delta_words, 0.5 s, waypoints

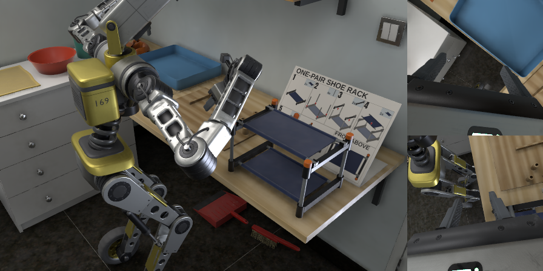R 29 577 1063, -41 77 50, 76 -1 64, 55. L -327 597 1863, 4 96 29, 90 10 -43, 110. Base. Camera 859, -1 55 84, 100 1 0

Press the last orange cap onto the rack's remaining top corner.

R left 43 up 26 near 8 tipaway 0 open 3 L right 0 tipaway 0 B500500500
